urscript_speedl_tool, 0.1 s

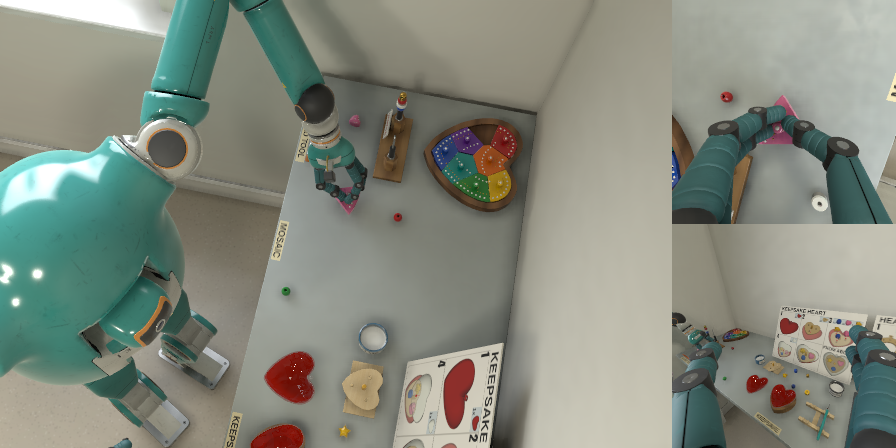R -249 1214 62, 92 7 38, 38 1 -93, 126, tips 0 -75 146, 12 74 147, -12 74 147. L 47 1533 657, 26 89 -38, -96 27 -3, 1, tips 0 6 145, 12 -6 145, -12 -18 147. Base. Camera 1592, 2 93 36, 100 -2 0

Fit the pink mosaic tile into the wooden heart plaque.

speedl(in_tool([0.000, 0.000, 0.000, 0.00, 0.00, 0.00]), a=5) # right
rq_move(0) # right
set_thumb([0.000, 0.000, 0.000]) # right
set_index([0.000, 0.000, 0.000]) # right
set_middle([0.000, 0.000, 0.000]) # right
speedl(in_tool([0.032, -0.024, -0.074, 0.00, 0.00, 0.00]), a=5) # left
rq_move(255) # left
set_thumb([0.000, 0.000, 0.000]) # left
set_index([0.000, 0.000, 0.000]) # left
set_middle([0.000, 0.000, 0.000]) # left
set_base([0.000, 0.000, 0.00])
